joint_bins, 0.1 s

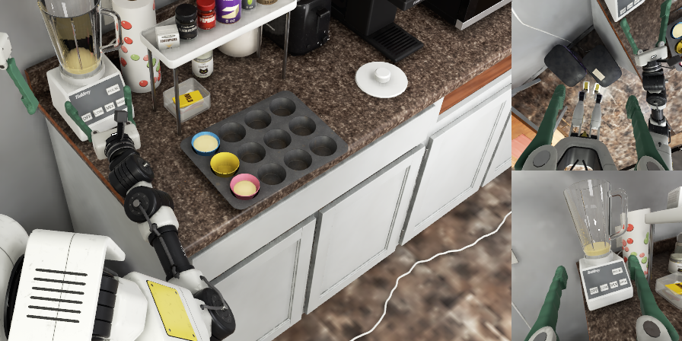R joints 47 26 -34 100 -4 -16 35, 739 -128 179, 87 49 0, 49 -87 0, 124. L joints 156 -4 -106 76 -84 46 166, 513 -8 380, 0 0 -100, 0 -100 0, 124. Torso joints 499. Camera -503 -587 1447, 65 4 -76, 10 -99 3

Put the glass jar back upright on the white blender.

done
